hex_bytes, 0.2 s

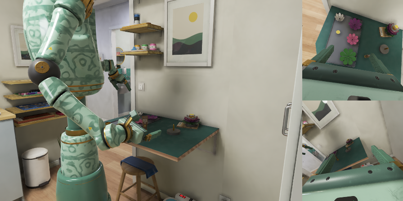R -16 248 770, 60 7 79, 74 32 -59, 110. L -199 168 1374, 36 79 51, 82 0 -58, 110. Base. Camera 474, 0 18 98, 100 0 0

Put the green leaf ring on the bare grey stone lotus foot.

71A84B8128008008000007688008C2800800800000800800800
